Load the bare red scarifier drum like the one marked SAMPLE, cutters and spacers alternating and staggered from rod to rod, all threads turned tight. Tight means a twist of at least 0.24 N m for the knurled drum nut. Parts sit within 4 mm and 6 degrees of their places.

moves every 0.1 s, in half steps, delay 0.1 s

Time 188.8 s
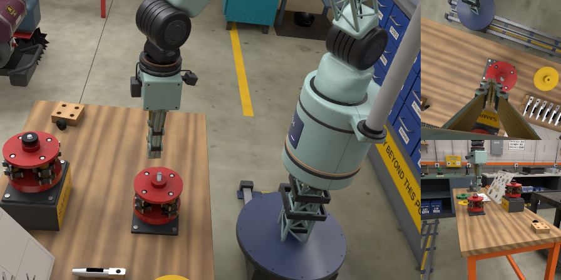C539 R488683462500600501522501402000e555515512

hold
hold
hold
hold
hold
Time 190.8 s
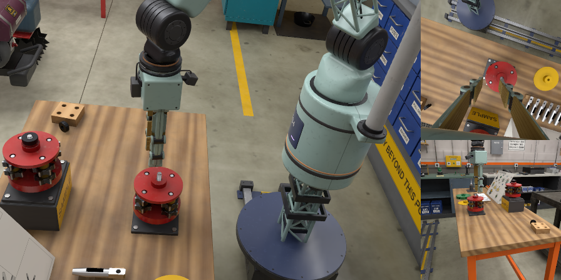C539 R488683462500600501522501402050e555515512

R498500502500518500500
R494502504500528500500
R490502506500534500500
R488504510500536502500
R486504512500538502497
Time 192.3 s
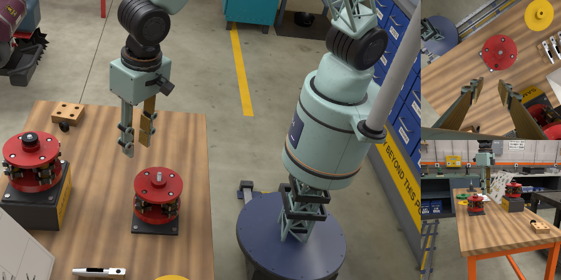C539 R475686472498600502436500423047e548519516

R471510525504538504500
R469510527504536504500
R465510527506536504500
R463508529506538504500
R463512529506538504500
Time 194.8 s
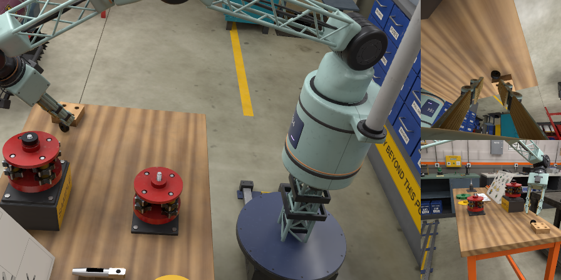C539 R413710523535582546419502559047e487597520

R498514504512498496500
hold
hold
hold
R500518500500500500500
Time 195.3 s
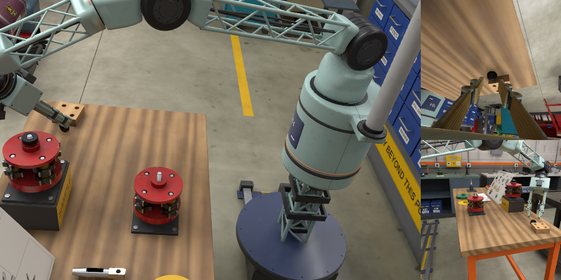C539 R411714525538576552419500559047e484609518

R500532502500504500500
R500538502
R500530500
R500524500
R498520500
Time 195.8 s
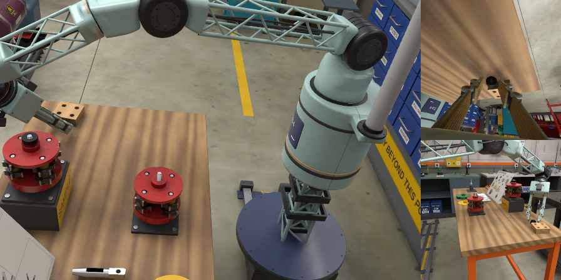C539 R412721525539576551420500561047e483615518

R500510500
hold
hold
R500500500500500500460
R500500500500500500460
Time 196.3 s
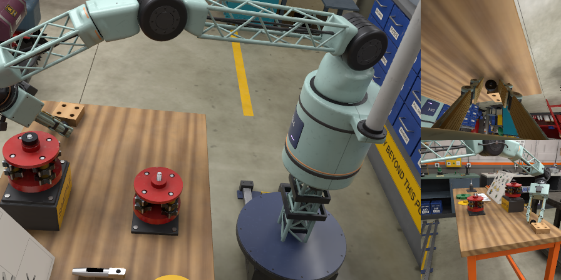C539 R411723525539576552420500560047e482617518

R500500500500500500460
R500500500500500500463
hold
hold
hold
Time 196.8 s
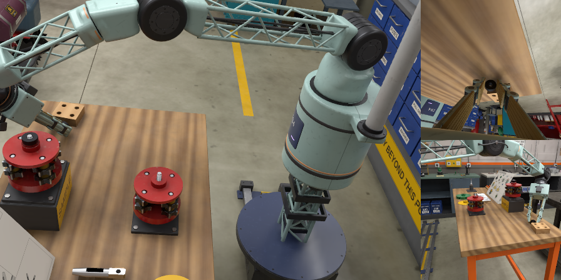C539 R411724525539576552420500560035e482617518

hold
R500494500500492500500
R502488500498484500500
R506484496498474502500
R510484492496466504500
R516482490492462506500
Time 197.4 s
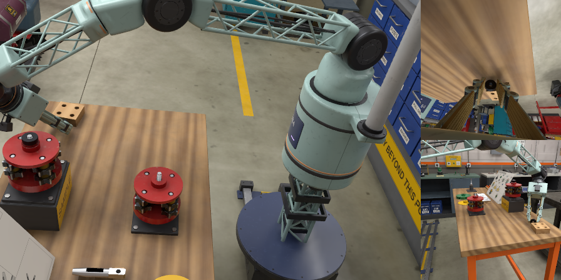C539 R412722525532576556413501549035e485609516

R518482490490462506500
R520484488486464504500
R522486488482466504500
R524488487478468502500
R524488486474470503500
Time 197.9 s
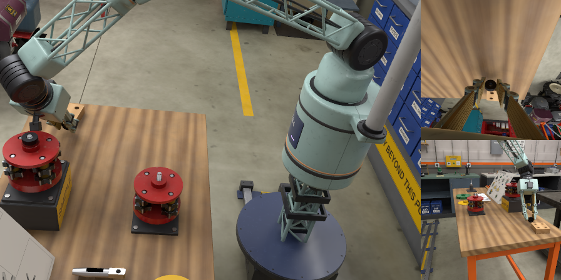C539 R418718522508583555401500516035e496580512

R524490485472472501500
R524490487470476499500
R524492487466478497500
R522494490464480495500
R522494490464482493500
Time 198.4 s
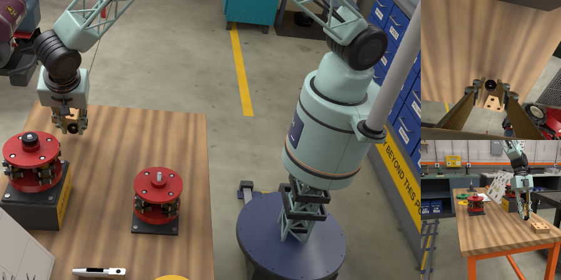C539 R424717518496594534401499490035e507557520

R522496490462484491500
R520498492462486489500
R518498492460486489500
R518500490460488489500
R518500492460490487500
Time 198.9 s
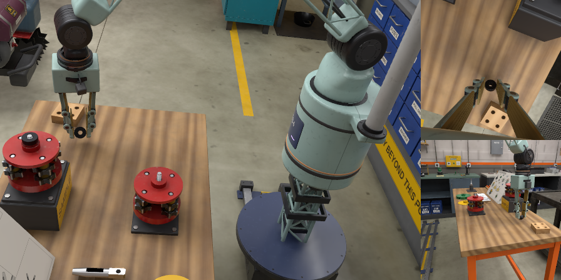C539 R430716515500600502403500475035e509547534

R516500492460492487500
R514502492460492487500
R514502490458494485500
R512502492458496485500
R510506492458496485500
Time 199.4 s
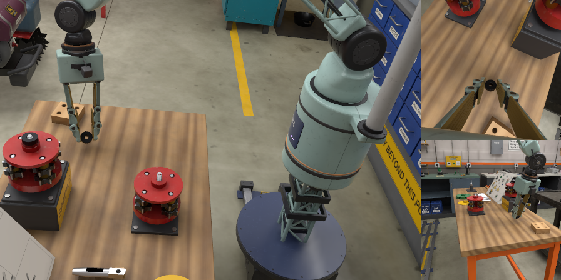C539 R435716513511595470405501467035e505548549

R510506492458496485500
R508508492458498485500
R508508494458498485500
R506510496462500487500
R502510496466500487500
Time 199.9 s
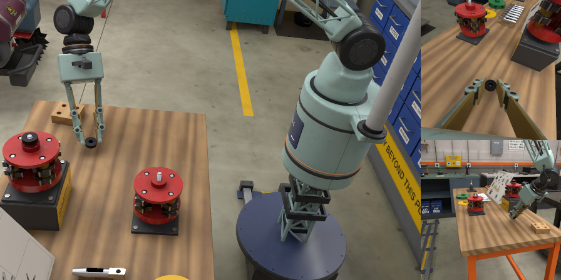C539 R438718511523577441407500464035e495560563

R500508498472500491500
R498506500480500494500
hold
hold
hold
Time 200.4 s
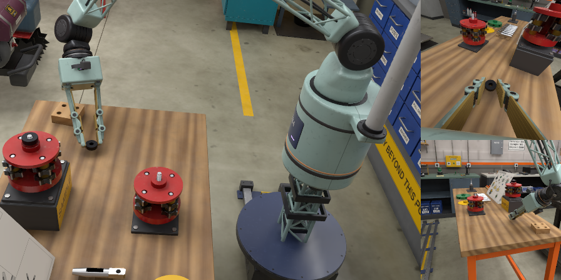C539 R438720511527565429407500464035e488572571

R500508498
R500516498
R500518500
R500514502
hold
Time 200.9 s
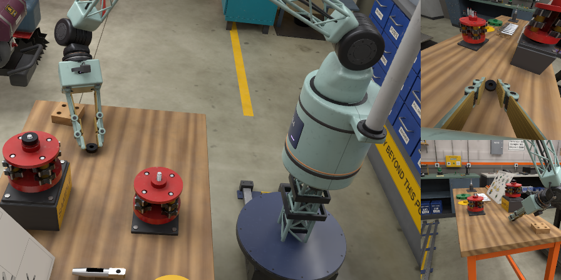C539 R438723511528565429407500464035e487574571

hold
R500500500
hold
R500500500500500498515
hold
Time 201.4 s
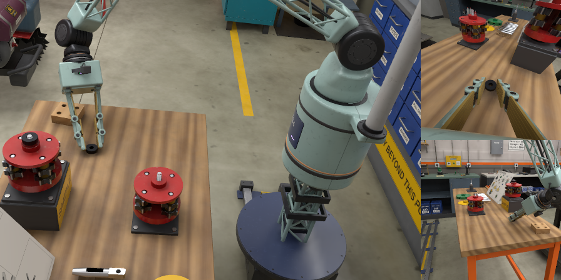C539 R438724511527565429407500464035e487575571

hold
hold
hold
hold
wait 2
R500498500508500504500
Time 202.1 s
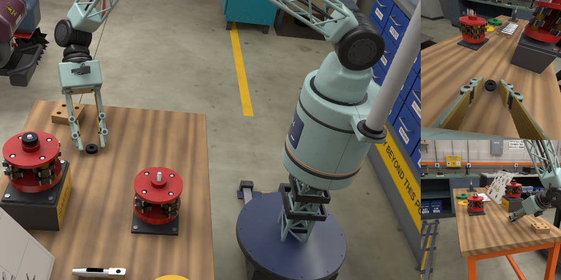C539 R438724511528565429407501464050e487575571

R500496500516500508500
R500490498526500511500
R500492498534500511500
R502490498538498513500
R502492498538498515500
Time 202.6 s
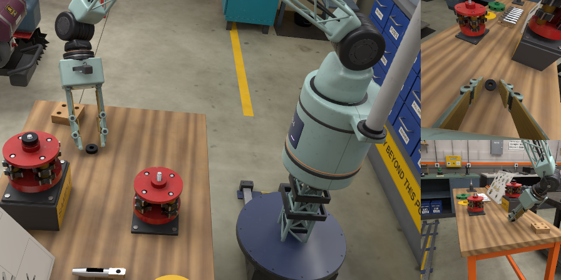C539 R439722510522579443407500464050e492565564

R500490498538496515500
R502490496540496515500
R500492494540494515500
R502490494540494515500
R500490494538492515500
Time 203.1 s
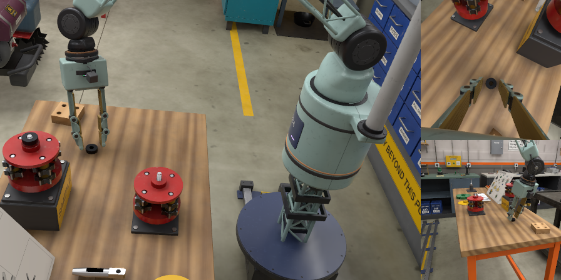C539 R439720510512595471408500461050e503551549

R502488494536488515500
R504488492532486515500
R502488492526484513500
R502490494518486510500
R500496496510488504500
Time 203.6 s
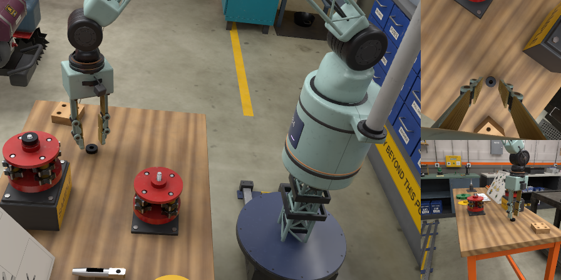C539 R439717508501600497413499451050e512544534

hold
hold
hold
hold
R502516502
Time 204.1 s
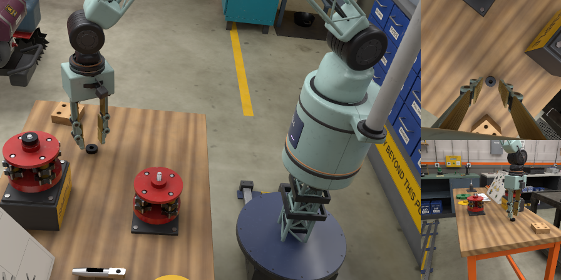C539 R439717508500600500415500447050e513543532

R502532502
R500536502
R500526500
R500512500
hold
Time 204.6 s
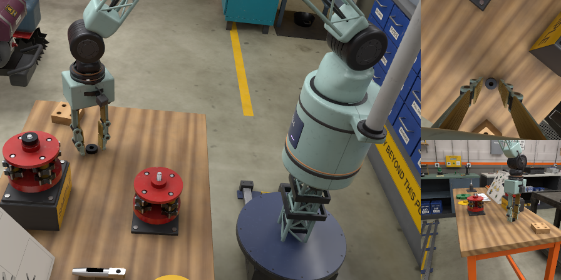C539 R440723508501600500415501447050e510547531

hold
R500500500500500500460
R500502500500500500460
R500500500500500500460
hold
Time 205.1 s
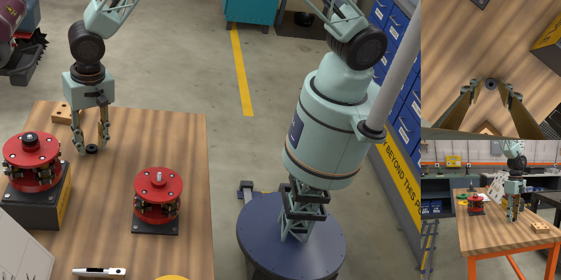C539 R440724508500600500415500447045e510547531

R500500500500500500462
hold
hold
hold
R508478492500494500500
R518456482500490500500
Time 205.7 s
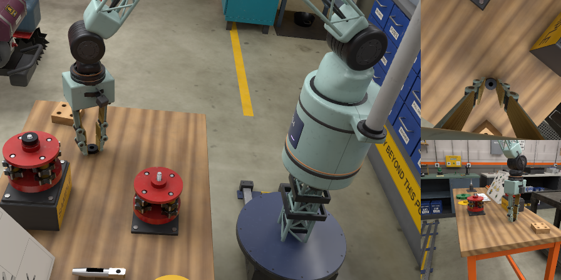C539 R440724508501600500415501447034e510547531

R535436463502488500500
R551432449502486500500
R561432439502484498500
R565436435500482498500
R565444431500484496500
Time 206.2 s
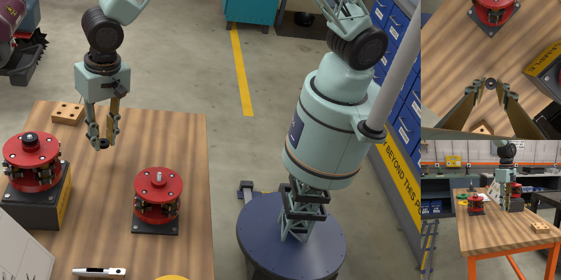C539 R452706495498600501423499436034e523535526

R567444431498484496500
R569446431498484496500
R569450429500484496500
R570452426500484496500
R570454426500484496500
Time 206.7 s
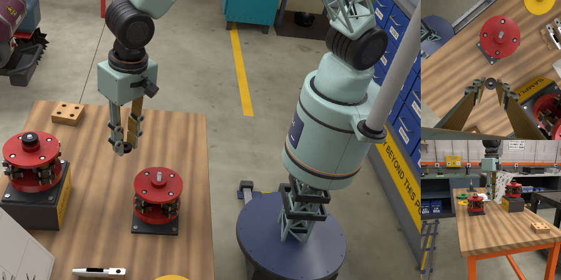C539 R470692476499600501434500425034e540523518

R572458426498484496500
R570462425498484496500
R567474431498482496500
R557486441498484496500
R539504459498486498500
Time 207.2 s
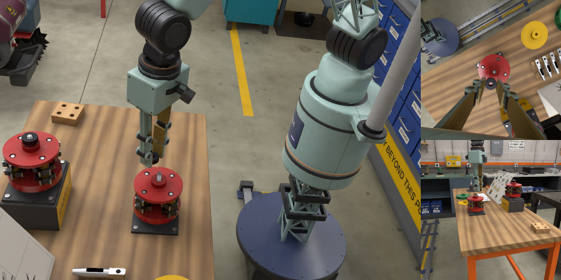C539 R489682457499600501446500416034e555516510

R522514478498490498500
R508512490
hold
hold
hold
